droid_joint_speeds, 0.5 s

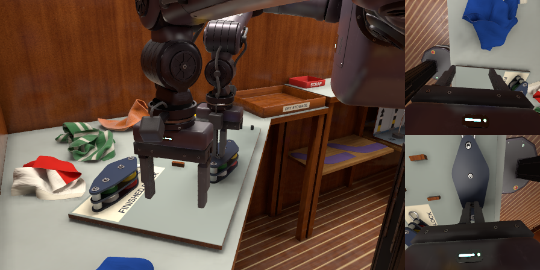R joints 97 6 -109 100 -71 3 94, 390 34 83, 0 0 -100, -100 2 0, 7. L joints 123 76 -126 120 -82 4 42, 385 347 146, 0 0 -100, 100 1 0, 79. Torso joints 730. Base. Camera 223 737 416, 27 -89 -37, -96 -29 0

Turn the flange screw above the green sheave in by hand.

[-0.05, 0.01, 0.05, -0.01, -0.06, -0.04, 1.91, 0.80, 0.00, 0.00, 0.00, 0.00, -0.01, 0.00, 0.00, 0.28, -0.002, 0.000, 0.000, 0.000]
